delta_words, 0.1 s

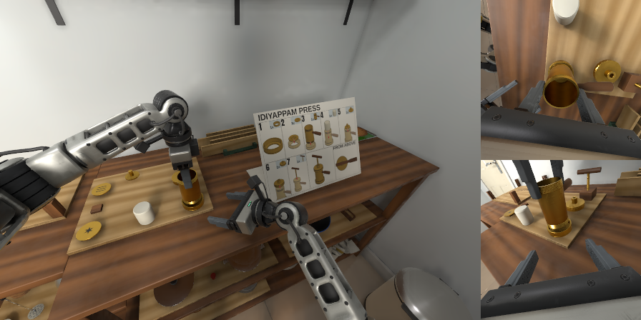R -54 428 331, -81 40 42, 46 0 89, 88. L -155 354 385, 0 100 0, -29 0 96, 58. Base. Camera 482, 0 61 80, 100 0 0

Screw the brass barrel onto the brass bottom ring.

R right 0 L up 1 tipaway 1 close 10 B500500500
